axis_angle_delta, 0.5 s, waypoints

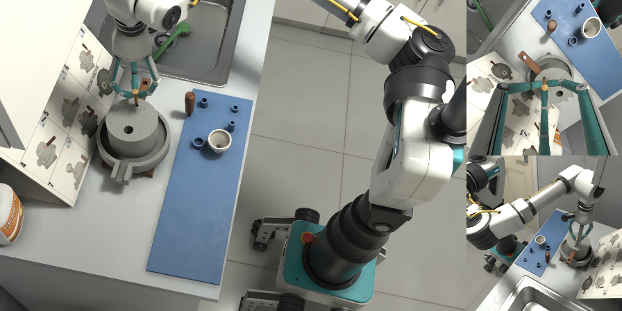R 640 -41 989, 0 4 -100, -35 94 3, 10, tips 0 -10 198, 10 6 199, -10 6 199. Base. Camera 369 587 1932, 2 -49 -87, -97 -23 11

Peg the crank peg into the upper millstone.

position: -0.1 -0.1 -0.7; rotation: 0.99 -0.14 0.02 0.9; gripper: 0.6; thumb: 0.0 1.4 -0.5; index: -2.0 -1.2 -0.9; middle: 2.1 -1.2 -1.0
base: 0.0 0.0 0.0
